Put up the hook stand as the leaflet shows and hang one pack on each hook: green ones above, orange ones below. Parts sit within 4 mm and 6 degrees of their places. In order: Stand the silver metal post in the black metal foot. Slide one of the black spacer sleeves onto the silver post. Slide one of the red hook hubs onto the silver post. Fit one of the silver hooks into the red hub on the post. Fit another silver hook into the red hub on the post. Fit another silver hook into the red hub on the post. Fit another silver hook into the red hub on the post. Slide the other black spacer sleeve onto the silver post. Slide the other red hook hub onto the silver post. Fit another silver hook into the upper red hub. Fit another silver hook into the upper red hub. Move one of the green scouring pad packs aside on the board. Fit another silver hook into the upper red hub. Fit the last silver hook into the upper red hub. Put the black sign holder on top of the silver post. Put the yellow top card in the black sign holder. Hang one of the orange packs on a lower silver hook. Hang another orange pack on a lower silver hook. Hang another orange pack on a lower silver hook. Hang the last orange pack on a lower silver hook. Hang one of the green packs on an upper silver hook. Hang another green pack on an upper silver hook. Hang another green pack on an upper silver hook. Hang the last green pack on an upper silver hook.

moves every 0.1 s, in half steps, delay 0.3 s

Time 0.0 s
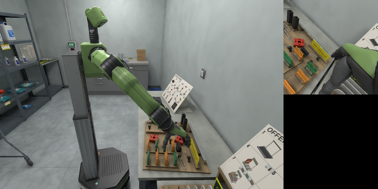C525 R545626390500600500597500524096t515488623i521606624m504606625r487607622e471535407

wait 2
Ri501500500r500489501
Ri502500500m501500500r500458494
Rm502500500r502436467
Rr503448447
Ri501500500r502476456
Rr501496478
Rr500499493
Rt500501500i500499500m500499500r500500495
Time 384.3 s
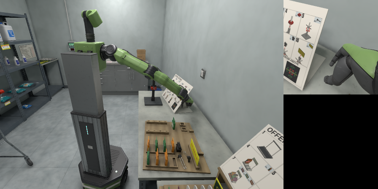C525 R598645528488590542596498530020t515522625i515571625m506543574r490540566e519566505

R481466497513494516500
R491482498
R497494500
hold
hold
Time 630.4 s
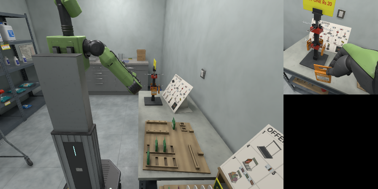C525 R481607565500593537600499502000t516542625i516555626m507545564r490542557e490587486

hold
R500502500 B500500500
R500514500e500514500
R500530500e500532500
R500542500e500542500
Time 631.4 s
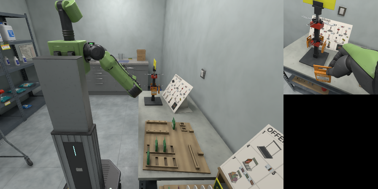C525 R481615565500593537600499502000t516542625i517555626m507545564r490542557e490595486

hold
hold
R511508517503502500500
R525516539506502500500
R535524558507504501500
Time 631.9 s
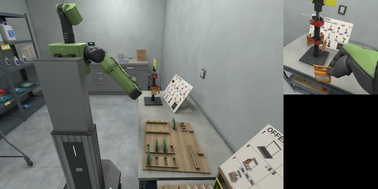C525 R481617565500593537600499502000t516542625i517555626m507545564r490542557e490598486

R544528569509504502500
R550528571512504502500
R555526572512506502500
R559526570512506502500
R560526566513504500500
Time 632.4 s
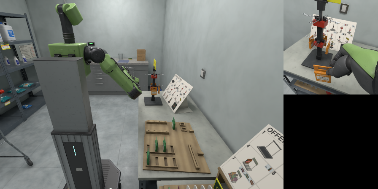C525 R488622576501591541600499499000t516542625i517555626m507545564r490542557e489599491

R550520552510504501500
R534512534507504501500
R518504515
R506500502503500500500
hold
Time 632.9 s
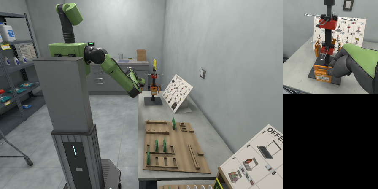C525 R503629594501587550600501495000t516542625i517555626m507545564r490542557e488600500

hold
hold
hold
R510500503501500498500
R520502504503498497500
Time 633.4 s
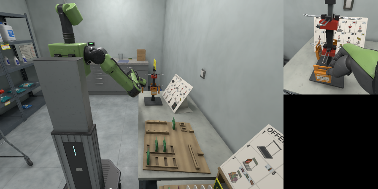C525 R505630596502586552600502494000t516542625i517555626m507545564r490542557e488600501

R526502503502498494500
R527500502501500496500
R526502501501502496500
R523502501
R524502499500502497500
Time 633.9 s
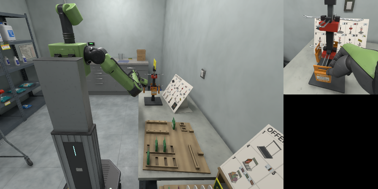C525 R510630597504585553600499495000t516542625i517555626m507545564r490542557e489598500

R526500501501502496500
R526502501
R524504499501502498500
R516502500501502498500
hold
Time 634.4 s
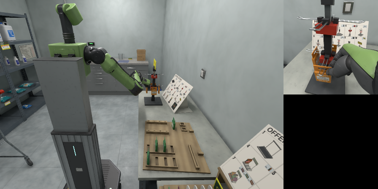C525 R516631598507584553600496493000t516542625i517555626m507545564r490542557e492596500

hold
hold
Rt501504499i500496499
Rt499500500i500499500
Rt500498500i500501500
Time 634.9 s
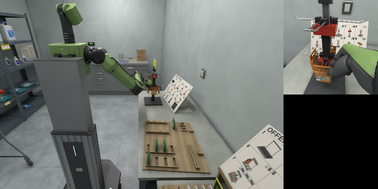C525 R519631598508584553600495493000t516542625i517555626m507545564r490542557e493595500

Rt500497500i500503500
Rt501496500i500504500
Rt500492500i499508500m500500502r500499502
Rt500492499i499506499m500499505r500499505
Rm500500504r500499506
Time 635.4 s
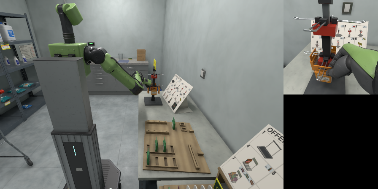C525 R519631598508584554600495492000t515539625i517557626m507545564r490542557e493595500

Rm499501504r500499506
Rm499501503
hold
Rm500500502r500500501
R500498494m500500502r500500501
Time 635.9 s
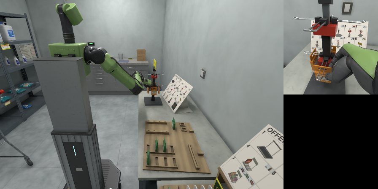C525 R519631598508584554600495492008t515531624i516563625m506545569r490540564e493595500

R496496486
R495494475500500497500
R494490464501502496500m500499501
R495488456501502496500
R495488456501502496500m500499501
R495490462501502496500i499499500
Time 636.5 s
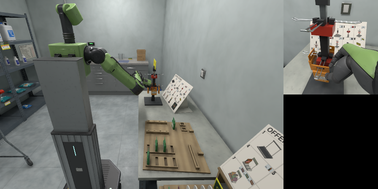C525 R519631595509584554600494492009t515531624i516564625m506545573r490540566e494593497

R495492472m500500501
R496496483501500498500
R498498493
R498500499
hold
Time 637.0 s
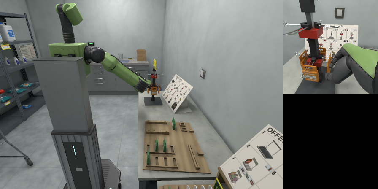C525 R518628584513583555599491490008t515531624i515563625m506544574r490540566e501584489

hold
R488494495493494496500t500491500i500509500
R476488488485490493500t500482500i500518500
R469484481478486489500t500475500i500525500
R461480478475482487500t500479500i500521500
R458478475472480487500
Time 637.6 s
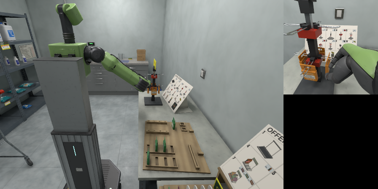C525 R516627583513583553599489492010t515529624i515564625m506544574r490540566e502583488

R459478474472480487500
R462478471472482487500
R462478468472482487500
R463478466471480488500
R464478465471480488500
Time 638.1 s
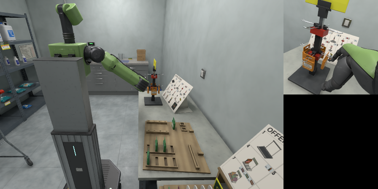C525 R507622576516592535597478512050t515503624i515591626m506544574r490540566e502583487

R466476463471482488500
R468476463471482488500
R476482464471482488500
R484492466471482488500
R499506473469482490500
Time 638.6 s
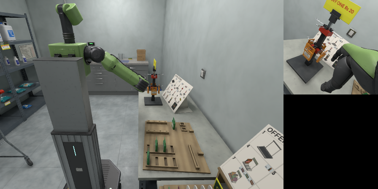C525 R498615566523596513590474536050t515502624i515591625m506544574r490540566e502584487

R510518482469484490500
R516524484468484491500
R517524486468484491500
R517522486468484491500
R517520486470484493500
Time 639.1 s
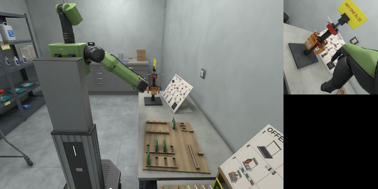C525 R496614557533594491579478557050t515502624i515591625m506544574r490540566e501584486

R517520486470484493500
R517520483468484491500
R518520481467484493500
R518520481468484494500
R517518480468484494500
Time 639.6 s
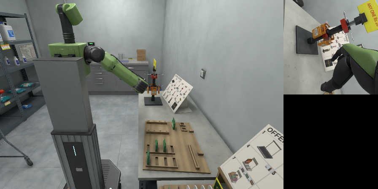C525 R501619552543585470568492573050t515502624i515591625m506544574r490540566e500585485

R517518480468484494500
R517518480470482496500
R518518481470482496500
R518516481469484497500
R517514480467484496500
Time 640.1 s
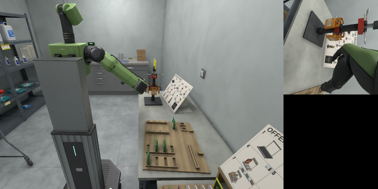C525 R507624547553571453556512582050t515502624i515591625m506544574r490540566e500585483

R517514480469484497500
R517514480469484497500
R517514480467484499500
R517514480467484499500
R518512481467482499500
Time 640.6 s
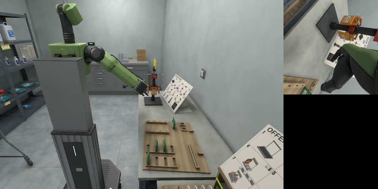C525 R512627541563553444544535583050t515502624i515591625m506544574r490540566e499586481

R520512480467482499500
R520512480469484500500
R518512481469484500500
R518512481467484501500
R517512480467484501500
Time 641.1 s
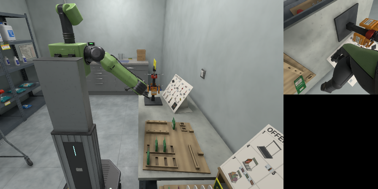C525 R518630536573534441531560574050t515502624i515591625m506544574r490540566e499586480

R517512480467484501500
R517512480469484503500
R518512481469484503500
R518510481468484504500
R518510481468484504500
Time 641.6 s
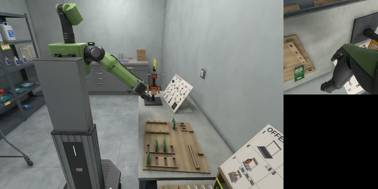C525 R523633531582518445520580556050t515502624i515591625m506544574r490540566e498586478

R517510483468484504500
R517510483468486504500
R517510480468486504500
R517510480466484506500
R515512482468484507500
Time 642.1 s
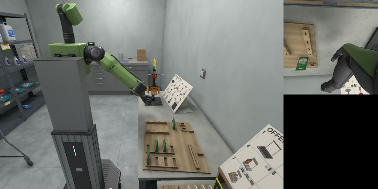C525 R528636526589505455510594532050t515502624i515591625m506544574r490540566e498586476

R517512480468484507500
R518512481468486507500
R517512480468486507500
R514512480470486508500
R514512480468484510500
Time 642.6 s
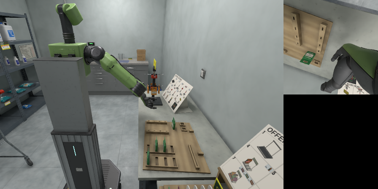C525 R534639521595498469501600499050t515502624i515591625m506544574r490540566e497587474

R515512479468486510500
R515512479468486510500
R514512480468486510500
R514512480468486510500
R514510480471488510500
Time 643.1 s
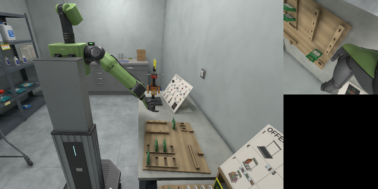C525 R538643517598499481496596472050t515502624i515591625m506544574r490540566e496587473

R507506488482492506500
R501502496493498502500
hold
R499500502500500500500
R500500500
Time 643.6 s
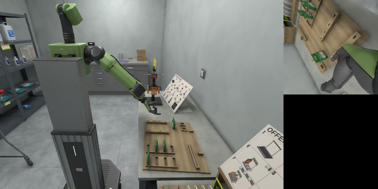C525 R541646513600504492493585448050t515502624i515591625m506544574r490540566e495587471

R504502495493496502500
R507504488485494506500
R510508482478490508500
R512510479473488511500
R512510479470488511500
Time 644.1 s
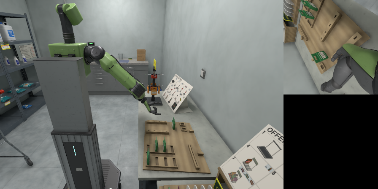C525 R541646512600505493493584446050t515502624i515591625m506544574r490540566e495587471

R511512478470490511500
R511512478470490511500
R509512476471488512500
R511514475471488512500
R511514475470490514500
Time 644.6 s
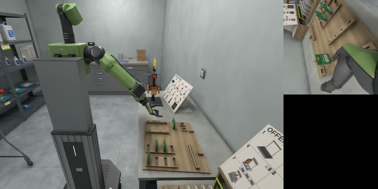C525 R544649507599513501492567426050t515502624i515591625m506544574r490540566e495587469

R511514475470490514500
R509512474470490514500
R509510474472490515500
R508512475473490514500
R509512474472490515500
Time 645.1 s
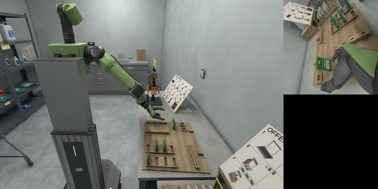C525 R547654500596527506494543410050t515502624i515591625m506544574r490540566e494587468

R510512472472490515500
R509512471472490515500
R509510471472492515500
R506508477477494512500
R503506484485496508500
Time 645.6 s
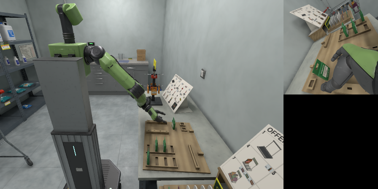C525 R549658493591542506499516401050t515502624i515591625m506544574r490540566e494586466

hold
R500500497
R498500499500500500500
hold
R502500501
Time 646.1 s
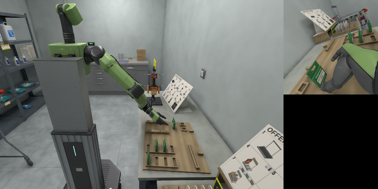C525 R551660487586551502503499400050t515502624i515591625m506544574r490540566e493586465

R512502502
R524504502
R534508503
R539510504
R537510505502502501500
R534510503
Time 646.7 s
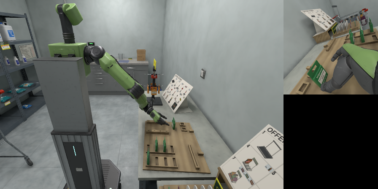C525 R553661487586551502503499400050t515502624i515591625m506544574r490540566e493587466

R526508501
R520504498
R516504500
R513502500
R507502501500500500500
